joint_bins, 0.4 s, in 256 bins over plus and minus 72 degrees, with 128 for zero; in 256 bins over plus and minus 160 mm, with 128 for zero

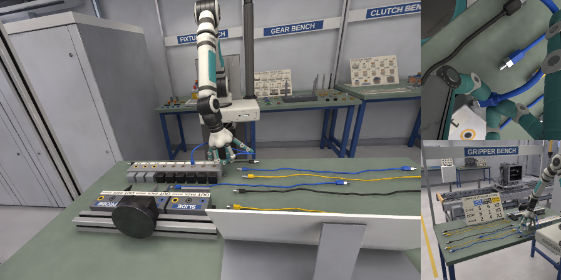R joints 2 18 132 27 33 -22, 446 49 53, 1 24 -97, 100 -6 0, 12, tips 0 -14 134, 99 -32 141, 7 11 131, -6 13 132, -89 -29 145. Torso joints 659. Base. Camera 1152 87 473, -90 -14 -41, -10 99 -11

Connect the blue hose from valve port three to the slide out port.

130 126 128 126 130 128 0 128 128 128 128 128 128 128 128 128 128 128 128 128 128 128 128 128 128 128
